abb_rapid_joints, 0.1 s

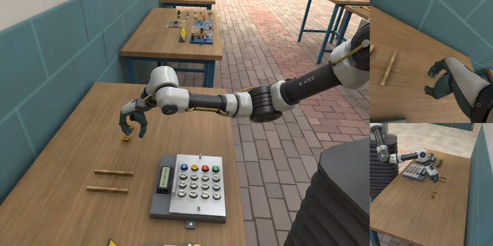R joints 16 40 90 17 -76 43, 491 -525 80, 2 3 -100, 74 -67 -1, 32, tips 15 24 124, 23 70 125, 6 71 125, -10 40 65, -21 39 59. Torso joints 402. Base. Camera 566 179 608, -27 -77 -58, -95 32 2
MoveAbsJ [15.5,39.9,90.3,16.8,-76.5,42.8], vmax, fine, tool0;
g_MoveTo 31.5;
Set_thumb [15.4,23.6,124.0];
Set_index [23.3,69.7,125.2];
Set_middle [6.1,70.6,124.9];
Set_ring [-10.0,40.2,65.4];
Set_little [-21.2,38.9,59.3];
Set_torso [402.2];
Set_base [0.0,0.0,0.0];

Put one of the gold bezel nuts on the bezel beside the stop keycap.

MoveAbsJ [24.9,35.9,74.9,8.2,-74.0,43.2], vmax, fine, tool0;
g_MoveTo 35.9;
Set_thumb [15.1,21.6,124.2];
Set_index [23.8,71.8,125.7];
Set_middle [6.1,72.4,125.3];
Set_ring [-10.0,40.4,66.8];
Set_little [-20.7,38.9,59.9];
